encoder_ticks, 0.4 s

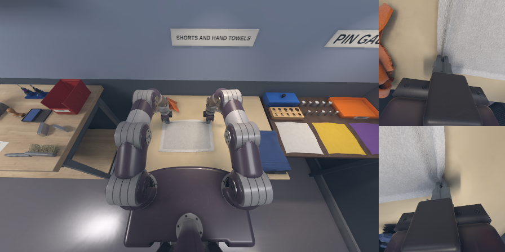R joints -5 67 12 65 0 35 -85, 556 -145 816, 0 0 -100, 100 0 0, 4. L joints -3 65 16 63 0 35 -88, 554 167 816, 1 0 -100, -100 0 -1, 4. Torso joints 761. Base. Head 0 58. Camera 12 0 1623, 53 0 -85, 0 -100 0
1990,2815,2186,2785,2047,2451,1083,4,2019,2788,2234,2768,2051,2445,1048,4,761,0,0,2048,2047,2707

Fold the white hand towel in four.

1989,2792,2191,2804,2046,2451,1085,0,2019,2764,2239,2787,2050,2444,1049,0,761,0,0,2048,2048,2707
